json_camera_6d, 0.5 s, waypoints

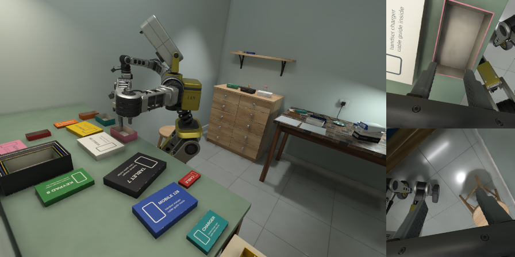R -501 -296 1389, -11 91 41, -47 -41 78, 78. L -362 -29 993, -11 91 41, 58 -27 77, 45. Base. Camera 526, 11 -90 -41
{"right": {"position": [-0.501, -0.296, 1.389], "rotation": [-0.877, 0.106, -0.468, -0.467, -0.410, 0.783], "gripper": 0.078}, "left": {"position": [-0.362, -0.029, 0.993], "rotation": [-0.808, -0.322, 0.494, 0.578, -0.272, 0.769], "gripper": 0.045}, "base": [0.000, 0.000, 0.000]}

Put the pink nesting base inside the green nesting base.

{"right": {"position": [-0.501, -0.296, 1.388], "rotation": [-0.877, 0.106, -0.468, -0.467, -0.410, 0.783], "gripper": 0.078}, "left": {"position": [-0.366, -0.005, 1.013], "rotation": [-0.792, -0.333, 0.512, 0.600, -0.270, 0.753], "gripper": 0.045}, "base": [0.000, 0.000, 0.000]}
